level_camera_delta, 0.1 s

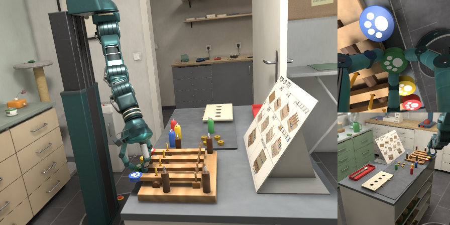R -132 407 818, -1 100 -1, -50 0 87, 35, tips 0 -26 151, 23 13 151, -22 13 151. Base. Camera 466, -3 28 96, 100 10 0

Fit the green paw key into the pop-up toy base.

R500500500500500500485t500505498i493495497m508497497 B500500500
